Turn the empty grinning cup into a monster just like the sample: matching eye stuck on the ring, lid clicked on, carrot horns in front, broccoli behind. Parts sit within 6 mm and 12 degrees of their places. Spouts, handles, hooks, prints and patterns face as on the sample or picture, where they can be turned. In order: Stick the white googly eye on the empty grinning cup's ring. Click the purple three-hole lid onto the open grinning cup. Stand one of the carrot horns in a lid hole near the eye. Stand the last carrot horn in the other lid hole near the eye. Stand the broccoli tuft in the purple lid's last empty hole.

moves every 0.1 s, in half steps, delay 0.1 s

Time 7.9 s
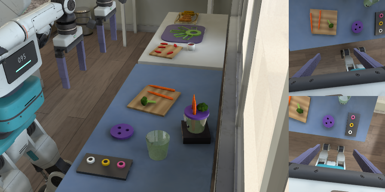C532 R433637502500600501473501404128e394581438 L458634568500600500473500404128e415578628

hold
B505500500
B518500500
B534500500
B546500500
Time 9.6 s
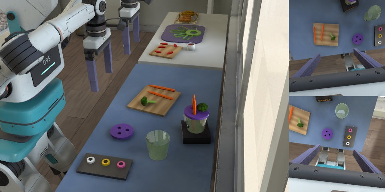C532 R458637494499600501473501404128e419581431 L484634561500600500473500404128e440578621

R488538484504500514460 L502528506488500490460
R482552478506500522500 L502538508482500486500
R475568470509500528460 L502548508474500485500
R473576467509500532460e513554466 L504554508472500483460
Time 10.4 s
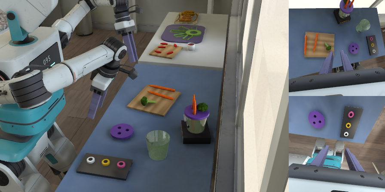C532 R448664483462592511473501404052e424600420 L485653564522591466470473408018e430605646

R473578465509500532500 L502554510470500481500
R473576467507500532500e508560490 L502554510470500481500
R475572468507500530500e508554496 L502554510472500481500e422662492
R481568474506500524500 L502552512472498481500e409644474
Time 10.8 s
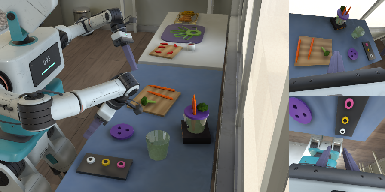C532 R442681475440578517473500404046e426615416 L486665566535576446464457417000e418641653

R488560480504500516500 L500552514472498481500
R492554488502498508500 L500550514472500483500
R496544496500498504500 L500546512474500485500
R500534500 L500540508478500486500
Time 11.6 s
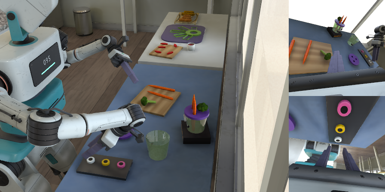C532 R440698472432570519474500404046e428628416 L486681571549546426453442433000e386680636

hold
hold
R500506500
R500512500
R500522500
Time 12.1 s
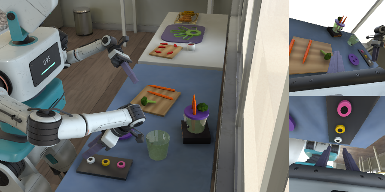C532 R440699472432571519474500404046e428629416 L486681571549546426454442433000e386680636

R500528500
R500528500500502498500
R502524498
R500518498
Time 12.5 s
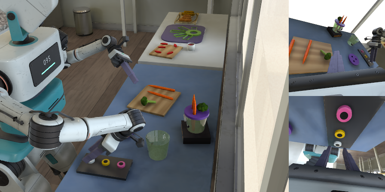C532 R440704472432571519473500404046e428632417 L486681571549546426454442433000e386680636

R500512500
hold
hold
R500498500500500500476
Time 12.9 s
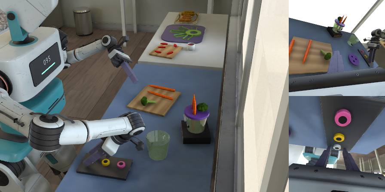C532 R440707472432571519473500404046e428633417 L486681571549546426454442433000e386680636

hold
R500500500
hold
hold
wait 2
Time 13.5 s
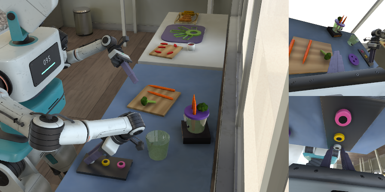C532 R440707472432571519473500404028e428633417 L486681571549546426454442433000e386680636

hold
R500494500e502488502 L504500494502502498500
R502486500e500484500 L506498484506506498500
R506478502498500496500 L511496468512514496500
R508476504496500490500 L517496456516520494500
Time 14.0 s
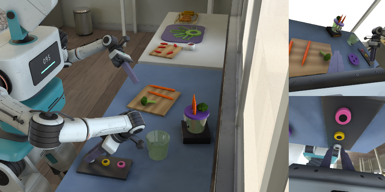C532 R440705472433571519473500404028e428631417 L487681568547548426451444433000e388678637

R516480508494500482500 L521496446520524494500
R522488512492500476500 L521494440524526492500
R526496511491502470500 L523492440524528492500
R528502511491502468500 L521494444522526492500e606428522
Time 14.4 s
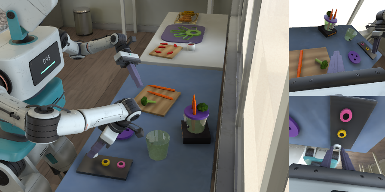C532 R444701474444582515473499404028e428626416 L491680556535558427435458436000e406670644

R528502511491502470500e496470498 L519494448520524492500e596440506
R526500511491502472500 L519494456518520494500e586482478
R526500511491502472500 L519494456518520494500e583520450
R528502511489502470500 L521494446520524492500e591528432
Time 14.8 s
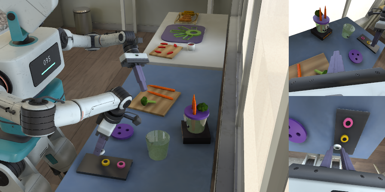C532 R450702476464593509471498404028e426619415 L496679545526567431423471443000e428659644

R532500511489502466500 L525492439522528492500
R534500513489502464500 L525492439524528492500
R534500513489502464500 L523492440526528489500
R532498513487500464500 L523492440524528490500
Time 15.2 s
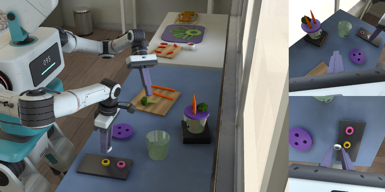C532 R457702479489599501469498405028e426614416 L501678532517578439411485456000e448663628

R534496513487500464500 L521492440524528492500e570470419
R534496513489502464500 L517494440524528492500e562464419
R534498511489502464500 L511494438524526490500
R534496513487502464500 L503496436524526490500
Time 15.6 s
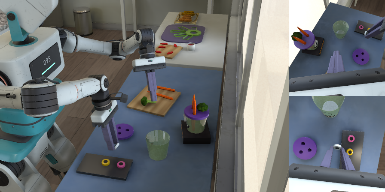C532 R464701481516598492467498406028e428608421 L505676519510587452403498475000e464657609

R532494513487502464500 L499496436524528492500
R532494513489502464500 L499498438524528492500
R532494511489502464500 L497498436524528492500
R532494511487500464500 L497496436524526490500
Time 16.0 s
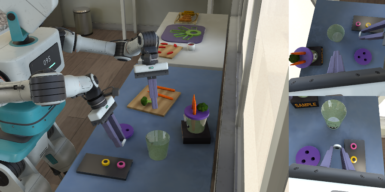C532 R472700484541589483465498406028e432605429 L505676505507594467400507497000e472650590

R532494513487500464500 L499496436522526490500
R532492513489502466500 L499496438522528492500
R530492513489502466500 L499496438524528492500
R530494509489502470500 L501500442522524492500
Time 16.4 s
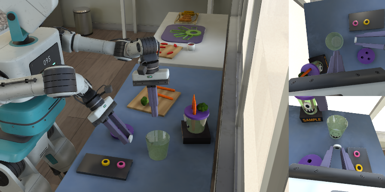C532 R479699487563574475464499407028e437607440 L504675491508598483403511520000e474640570

R530498505492500476500 L501506448518522492500
R532504499496500484500 L501516462514516494500
R532510493498500492500 L499526474508510496500
R530512489 L500534488502506498500
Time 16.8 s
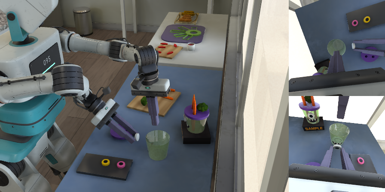C532 R485699488574561471463500407028e440610449 L504677481511599495407512535000e471633552

R524512490 L500536498500502498500
R518508494500500500500 L500526500
R510504496 L500514500
R504502498 L502506500
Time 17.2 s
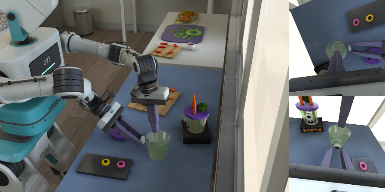C532 R490701486574561471463500407028e440612448 L504684480512599495408513537000e470636551

hold
L500500500
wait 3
L500506500
L500514500
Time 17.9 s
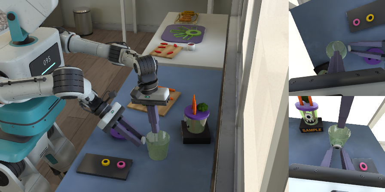C532 R491701486574561471463500407028e440612448 L504684480512599495408513537000e470637551

L500526500
L498538500500498500500
L496546502
L496548502500498500500
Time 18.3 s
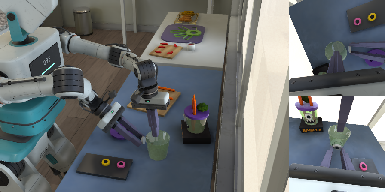C532 R491701486574561471463500407028e440612448 L504690480512599495408513536000e470640552

R502500500 L494544502500498500500
R504500498 L490534504
R508500496500498500500 L488522504
R512500494 L488514504
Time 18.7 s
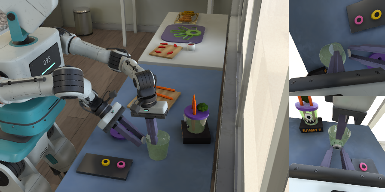C532 R491701486574561471463500407028e440612448 L503699481512599496407513535000e469645553

R516500494500498500500 L492506504
R516500494 L496502502
R516500494 L496502500
R514500494 L494500500
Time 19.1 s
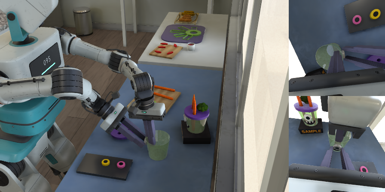C532 R494701484574561472465500406028e440612446 L501701482512599495407513535000e470647555

R514500494 L492500502
R516500492500500498500 L488500502
R516500492 L486500502
R516500490 L484500502
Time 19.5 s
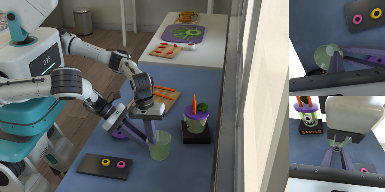C532 R495701484574561473466500406028e440611446 L501701482514599495407515535000e470648556

hold
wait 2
R514500490 L486500500
R510500492 L488498498
R504500494 L496496496
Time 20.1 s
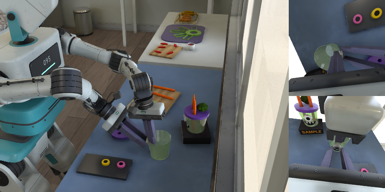C532 R495701484574561473466500406028e440611445 L501701482514599495407515535000e470648556

R496500498e502498506 L502492496
R488500502e500492506 L508490496
R482500506 L514492494e500484490
R486500506 L512496496
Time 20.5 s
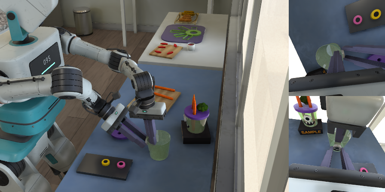C532 R494701484575560472465500406028e440611446 L502700481512599495407513535000e469646554

R492500504 L508496498
L504498498
hold
hold
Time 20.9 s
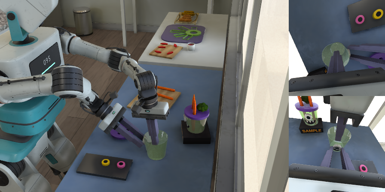C532 R492701485575560472465500406028e440611447 L504699480512599496407513535000e469644553

hold
R500500500500500500516 L500490500
L502476500
L502458500
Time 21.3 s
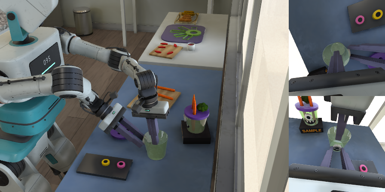C532 R492701485575560472465500406028e440611447 L504697480512599495407513535000e469644553

L502448498
L502454498
L502468500
L502486502
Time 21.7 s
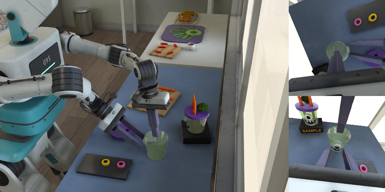C532 R492701485575560472465500406044e440611447 L505688480512599495407513535000e470639551

hold
L500500500
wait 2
R494496502 L500496502
R488492504 L502492506500502500532
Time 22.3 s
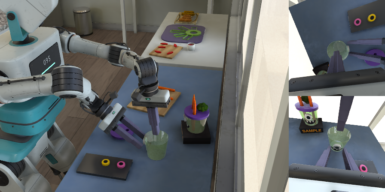C532 R492701485575560472465500406044e440611447 L505686480512599495407513535000e470637551

R482482508 L506488520502510498500
R478474510502500500540 L511488536504516496500
R476470510504504504540 L515490554504524494500
R476470512506508506540 L519496566506532492500
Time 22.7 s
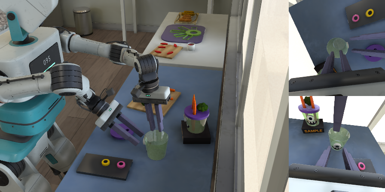C532 R488698486575561473465501406044e439608447 L506684484513599496410514541031e471637555

R480478516510514510540 L522502574506534492500
R482488518514518514540 L522504576506536492500
R484494522516522516540 L524502576506536492500
R484500524518524518530 L524502576506536492500
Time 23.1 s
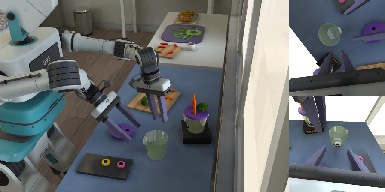C532 R484693490567568471456505410090e438605447 L511684500519598496425517563032e475639571

R484502524520526518500 L522502578508536492500e500498578
R486502524520526518500 L522502576508536492500e496494578
R484500524520524518500 L522500574506534492500
R485500526520524518500 L520502576506534492500
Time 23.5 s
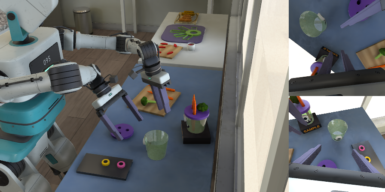C532 R480693495551580470439510422120e439608447 L516684517524597494446518582032e475639588

R485502526520526518500 L514504576506536492500
R485502526520524518500 L508504576506536492500
R483502526520524518500 L498504576508536492500
R485500528520524518500 L492504576508536492500
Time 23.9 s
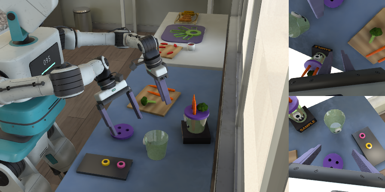C532 R477693501534591475424511437120e440611447 L519685533529595491471517594032e470640606

R485500528520524518500 L490504576506536492500
R485502528520524518500 L488506576506536492500
R485502528520524518500 L486506576506536492500
R485500528520524518500 L486506576506536492500
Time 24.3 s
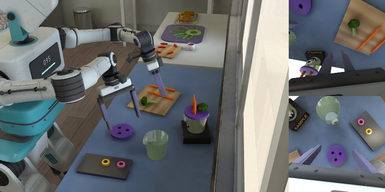C532 R473693507517597485412509454120e441615446 L516686550533594487500514599032e461640624

R487504528518524516500 L486506576506536492500
R488510524514520514500 L488506576508536492500
R492520518512514510500 L488504576508536492500
R494528512508508508500 L486506574506536492500
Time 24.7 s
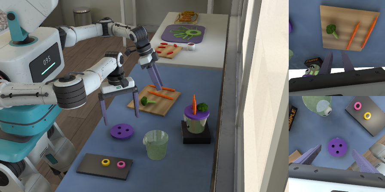C532 R470694513504600496404502471120e441619446 L513687567535592482527508596032e447637639

R498534504504504504500 L485510570506534494500
R498534502 L489514564506530494500
R500526500 L491522548504522494500
R500516500 L493530530502516496500
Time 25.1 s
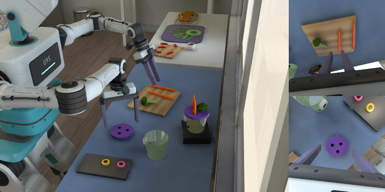C532 R470701515500600500403500475120e442624446 L511689582535591478551502586032e433632649

L496536514
L500536504
L500528500
R500500500 L500516500
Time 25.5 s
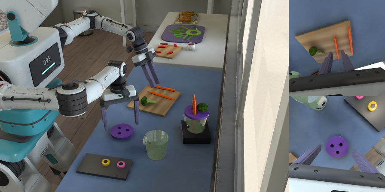C532 R469703515500600500403500475120e442625446 L510696586535591476557500582032e428631651

L500506500
L500502500
hold
hold
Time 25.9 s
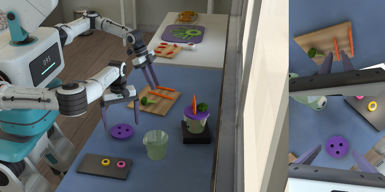C532 R470703515500600500403500475120e442625446 L510699586535591476557500582032e429632651

R500506500
R500514500
R498522500
R498528500
R498530500
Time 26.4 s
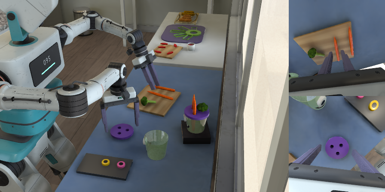C532 R469706515500600500403500475120e442627446 L510699586535591476557500582032e429632651

R500526500
R500518500
R500510500
hold
